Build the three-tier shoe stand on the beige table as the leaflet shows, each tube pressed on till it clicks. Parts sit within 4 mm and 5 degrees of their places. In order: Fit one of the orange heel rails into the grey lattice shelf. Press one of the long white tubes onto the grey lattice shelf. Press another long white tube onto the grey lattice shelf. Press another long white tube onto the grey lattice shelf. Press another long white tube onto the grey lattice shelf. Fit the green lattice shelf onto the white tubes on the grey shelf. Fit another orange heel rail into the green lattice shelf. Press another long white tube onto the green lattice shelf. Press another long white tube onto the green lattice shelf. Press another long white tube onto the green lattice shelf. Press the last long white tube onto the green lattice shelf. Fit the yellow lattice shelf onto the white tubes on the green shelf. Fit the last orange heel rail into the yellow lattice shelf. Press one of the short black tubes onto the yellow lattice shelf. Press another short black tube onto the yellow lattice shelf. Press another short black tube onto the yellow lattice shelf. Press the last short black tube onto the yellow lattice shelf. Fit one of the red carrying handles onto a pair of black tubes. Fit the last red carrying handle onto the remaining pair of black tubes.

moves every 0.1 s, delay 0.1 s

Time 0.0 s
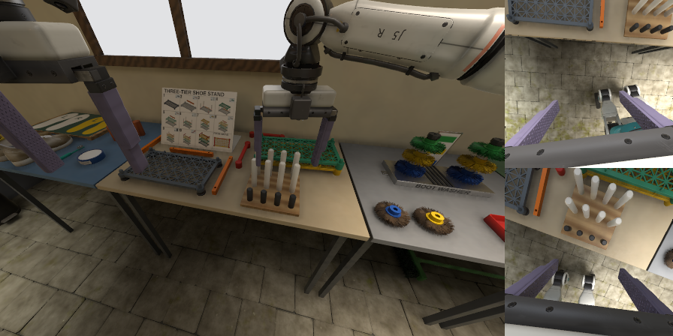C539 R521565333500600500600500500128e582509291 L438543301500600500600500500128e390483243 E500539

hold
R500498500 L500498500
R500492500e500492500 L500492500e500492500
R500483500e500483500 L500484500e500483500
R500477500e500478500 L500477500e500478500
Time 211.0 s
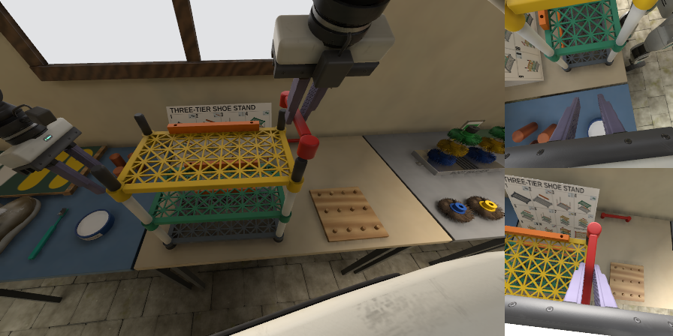C547 R520549328497591542600499507017e595508303 L398595319526596502507500400038e378552246 E485547

R500500500
hold
hold
R500502500
R500505500
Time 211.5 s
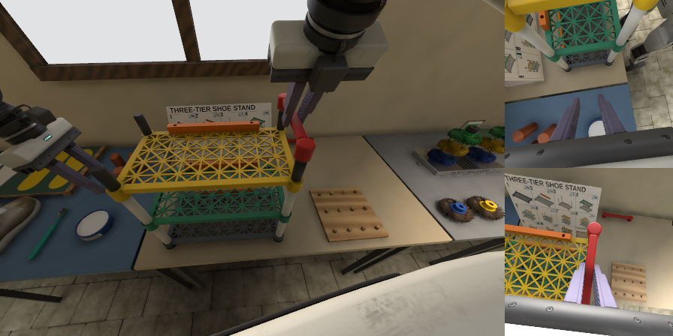C547 R520549328497591542600500507017e595508303 L398595319526596502507500400038e378552246 E485547

R500508500501500501500
R500510500
R500511500500500500500
R500511500
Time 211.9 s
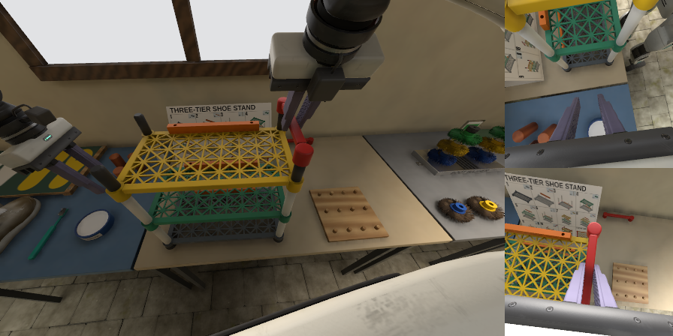C547 R520553328496590543600501507017e596510304 L397595319526596502507500400038e378552246 E485547

R500507500
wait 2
R500501500500500500523
R500500500
hold
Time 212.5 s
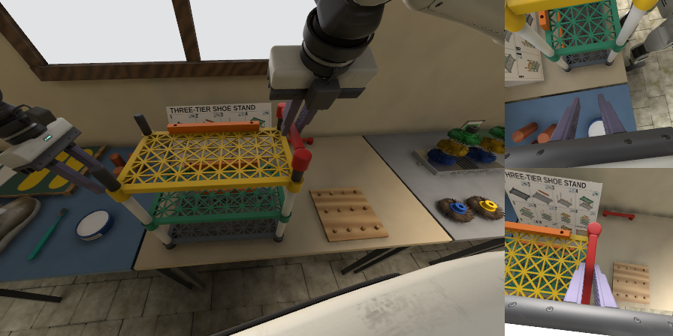C547 R520555328497590543600500507017e596510304 L398595319526596502507500400038e378552247 E485547

hold
hold
hold
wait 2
R501488500
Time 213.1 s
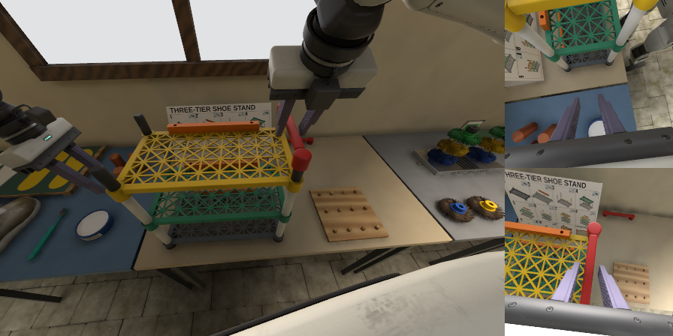C547 R520555328497590543600500507040e596510304 L398595319526596502507500400038e378552246 E485547

R505476501
R513470503e509487489
R523469506e517486482
R531472509e523494481
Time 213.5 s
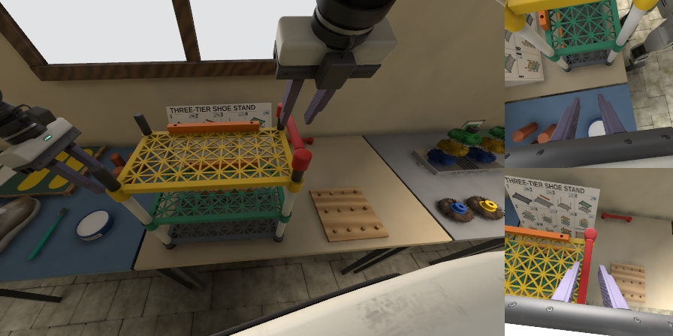C547 R524544329496590543600501507040e600506299 L398595319526596502507500400038e378552246 E485547

R536477510e524502483
R537483510e524502481
R534487509e522502481
R527494507
